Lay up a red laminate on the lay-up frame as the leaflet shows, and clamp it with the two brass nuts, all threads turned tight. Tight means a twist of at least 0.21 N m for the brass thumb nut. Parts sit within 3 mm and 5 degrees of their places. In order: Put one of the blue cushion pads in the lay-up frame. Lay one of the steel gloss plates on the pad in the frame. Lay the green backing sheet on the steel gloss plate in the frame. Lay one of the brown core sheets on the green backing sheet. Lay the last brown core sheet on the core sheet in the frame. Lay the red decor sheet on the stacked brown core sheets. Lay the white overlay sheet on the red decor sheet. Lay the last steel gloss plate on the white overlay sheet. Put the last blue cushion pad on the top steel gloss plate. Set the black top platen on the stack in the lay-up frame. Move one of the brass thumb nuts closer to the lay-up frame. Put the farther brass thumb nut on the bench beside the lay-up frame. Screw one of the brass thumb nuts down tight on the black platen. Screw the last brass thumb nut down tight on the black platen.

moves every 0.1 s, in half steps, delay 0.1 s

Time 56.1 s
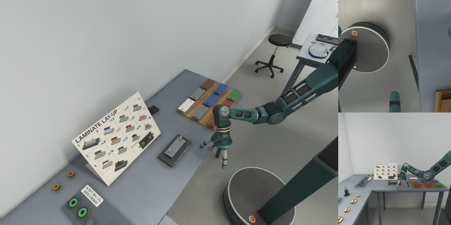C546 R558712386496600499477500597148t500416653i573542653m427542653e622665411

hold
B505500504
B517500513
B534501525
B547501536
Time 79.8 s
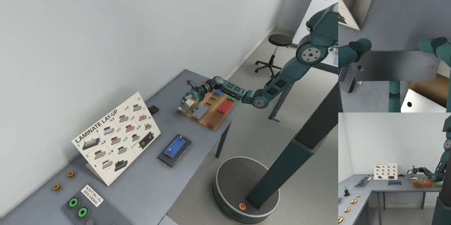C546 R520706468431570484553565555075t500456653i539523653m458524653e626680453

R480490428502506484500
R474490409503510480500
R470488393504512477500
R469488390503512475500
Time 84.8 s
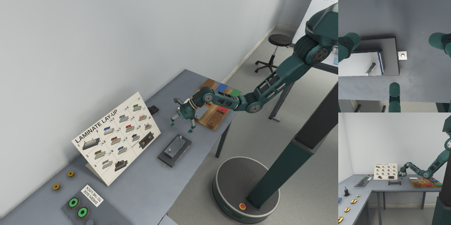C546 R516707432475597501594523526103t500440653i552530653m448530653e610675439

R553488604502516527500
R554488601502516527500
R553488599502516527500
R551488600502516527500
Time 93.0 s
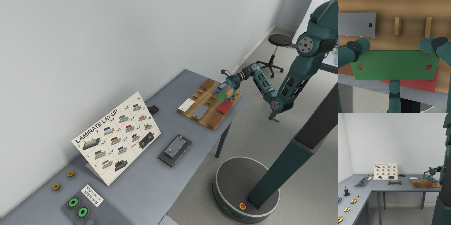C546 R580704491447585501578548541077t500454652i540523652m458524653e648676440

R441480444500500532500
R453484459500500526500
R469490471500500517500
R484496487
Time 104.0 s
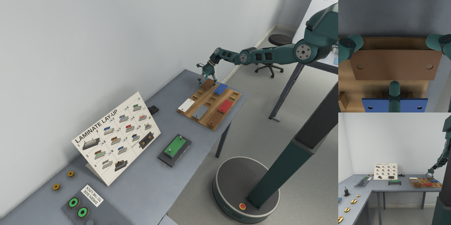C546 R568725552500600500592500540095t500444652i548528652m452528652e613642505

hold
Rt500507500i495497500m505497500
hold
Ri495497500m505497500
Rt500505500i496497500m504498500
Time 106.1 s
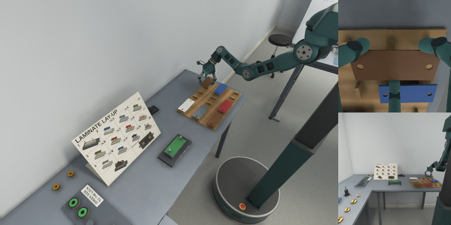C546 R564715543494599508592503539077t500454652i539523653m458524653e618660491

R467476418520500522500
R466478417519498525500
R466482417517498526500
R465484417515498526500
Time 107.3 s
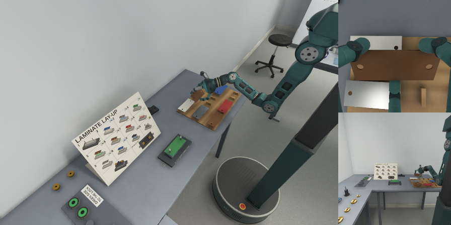C546 R542704493440574530577543547077t500454652i539523653m458524653e640683447

R463492420488494513500
R463494420487494510500
R463494418484492504500
R463494418485492500500
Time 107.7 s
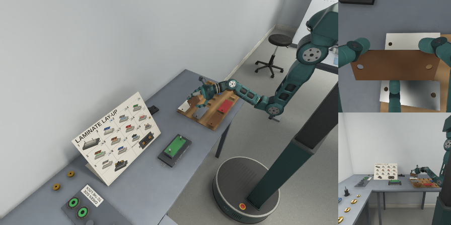C546 R534702476433571522571553546077t500454652i539523653m458524653e643683443

R462492421484494491500
R464496422483494483500
R462494422482496477500
R462496421483496474500
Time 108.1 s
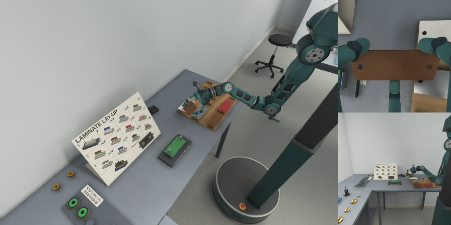C546 R526701459438578510573553543077t500454652i539523653m458524653e638683443

R460496421486496471500
R461498419488496470500
R461498419490498470500
R461500419493498471500
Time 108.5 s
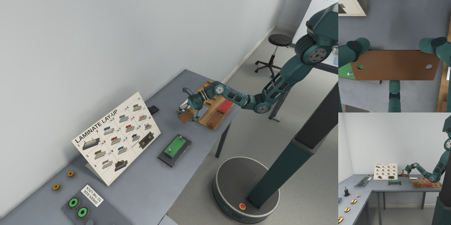C546 R519701442455589501582540540077t500454652i539523653m458524653e623680443

R460500417494498470500
R460502417494500470500
R460504417497500471500
R460508417501500471500
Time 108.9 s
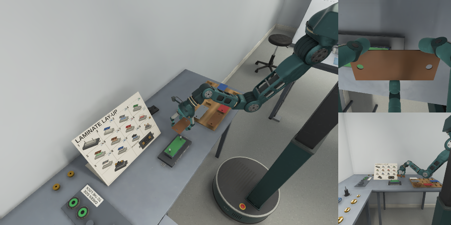C546 R511702425476597497589523539077t500454652i539523653m458524653e605672438

R461512419503500471500
R462516421502500473500
R471522438503500480500
R482526460502500488500
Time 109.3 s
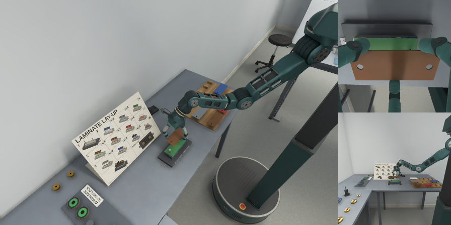C546 R503705408496600499592504540077t500454652i539523653m458524653e588658429

R493520481500500496500
hold
hold
R501500502
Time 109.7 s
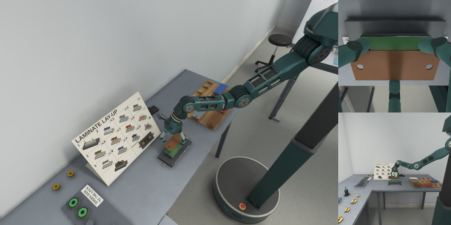C546 R502708404500600500592500540077t500454652i539523653m458524653e582651426

hold
R500506500499498498500
R503510501499498496500
R503510501
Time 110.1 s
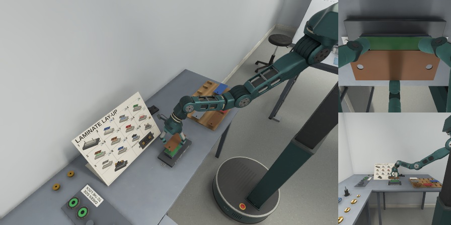C546 R502709405501600500591500540077t500454652i539523653m458524653e582651426

R503510501
R500512500
R500516500
R500528500
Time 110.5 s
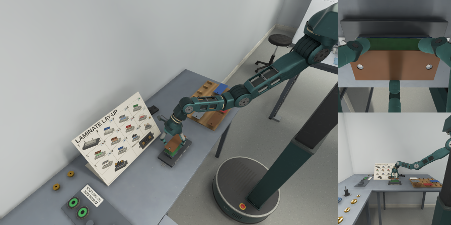C546 R502711405501600499591499540077t500454652i539523653m458524653e582651426

R500542500
R500542500
R500534500
R500520500
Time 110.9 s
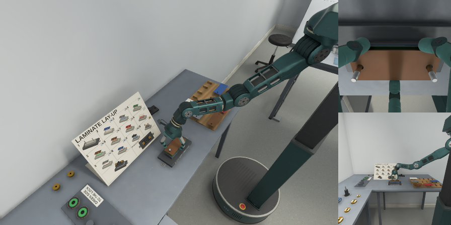C546 R502719405502600499591499540077t500453652i539523653m458524653e581649426

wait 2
Ri501501500
Rt500501500m502499500
Rt500499500i499500500m499500500
Ri499500500
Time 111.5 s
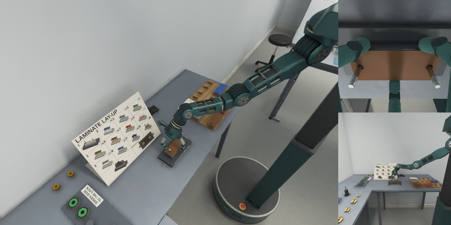C546 R502721405501600499591499540077t500454652i540523653m458524653e580649426

R500498500t500498500i501500500m499501500
R503482503t500497500i502501500m498501500
R507464506t500496500i504502500m497502500
R517458517499500507500t500491500i509505500m493504500
R532460526497500514500t500490500i510506500m492505500
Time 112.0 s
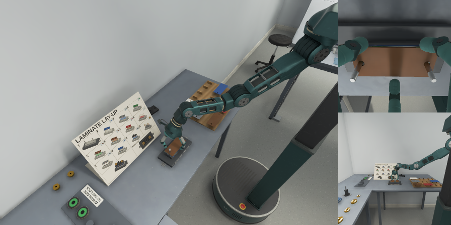C546 R502717405501600499591499540082t500450652i542524653m455526653e582651426

R544464534497500519500m495503500
R557470544496500523500
R569482554495500526500
R576490560497500529500
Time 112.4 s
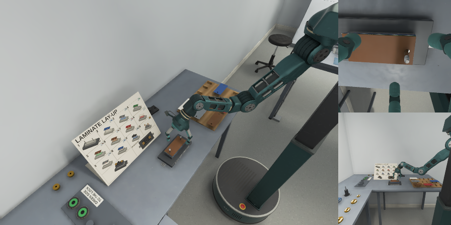C546 R510710412488599497591512540101t500441652i551529653m449530653e597666432

R577494562497502531500
R576496560499502529500
R576500560502500525500
R573500559504500516500
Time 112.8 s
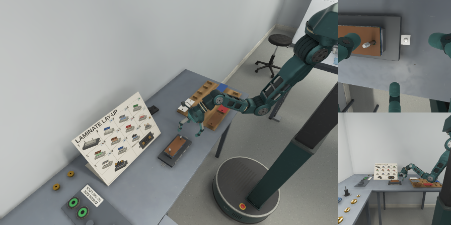C546 R525708424467594495586532539102t500441652i551530653m449530653e622680438

R571502560506502504500
R570502560507502491500
R570506560507502480500
R567506559505502474500
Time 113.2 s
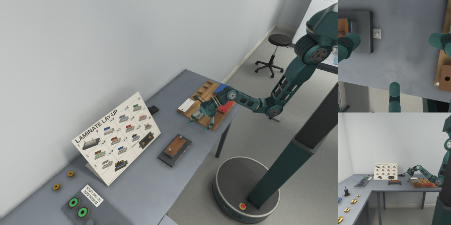C546 R541708436462593498585535540102t500441652i551530653m449530653e639683441

R567508559505502470500
R567510559504500468500
R566516557500500468500
R563526554498500468500
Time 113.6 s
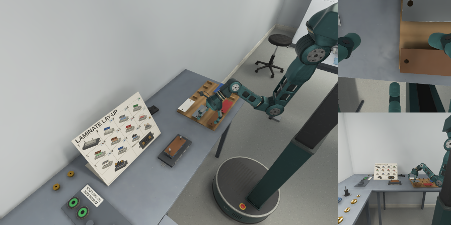C546 R555709449481598502590517540102t500441652i551530653m449530653e641683442

R554538547498500473500
R534542531500500483500
R517538515501500491500
R506522504
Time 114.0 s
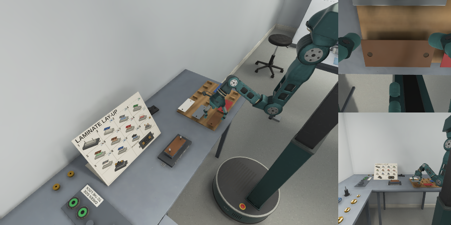C546 R567716458498600500592501540102t500441652i551530653m449530653e641683443

hold
hold
R498502501t500502500
R498512501i499500500
